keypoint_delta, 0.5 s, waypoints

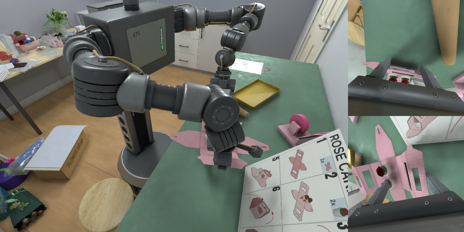R 158 491 354, 22 90 38, -15 42 -90, 95. L 209 515 652, -8 88 -48, 99 0 -16, 78. Base. Camera 585, -1 67 74, 100 2 0

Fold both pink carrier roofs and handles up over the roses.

R492459546531494487533491495 L496472475492473461492472461 B500500500
